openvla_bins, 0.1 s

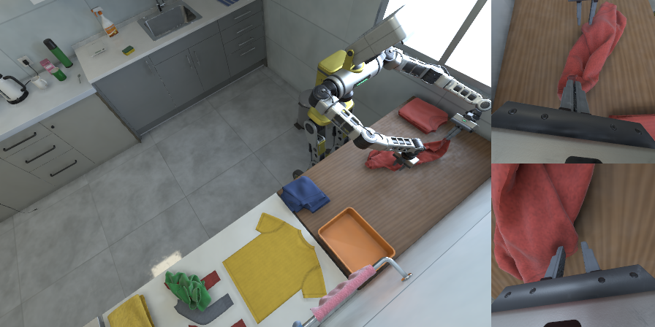R 881 16 1371, 14 50 86, 55 68 -48, 31. L 1120 -144 1315, -45 73 51, -33 -67 66, 2. Base. Camera 1345, -14 -50 -86

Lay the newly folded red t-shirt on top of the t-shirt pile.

129 130 132 128 128 128 72 128 128 128 128 128 128 0 128 128 128
